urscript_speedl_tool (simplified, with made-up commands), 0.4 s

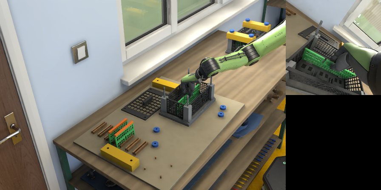R 169 947 1412, -2 100 4, -73 -5 68, 0, tips 15 39 125, 24 53 126, 6 55 126, -10 43 56. Base. Camera 1037, -3 55 83, 100 6 0

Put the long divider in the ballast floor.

speedl(in_tool([0.000, 0.000, 0.007, 0.00, 0.00, 0.00]), a=5)
rq_move(255)
set_thumb([0.000, 0.000, 0.000])
set_index([0.000, 0.000, 0.000])
set_middle([0.000, 0.000, 0.000])
set_ring([0.000, 0.000, 0.000])
set_base([0.000, 0.000, 0.000])
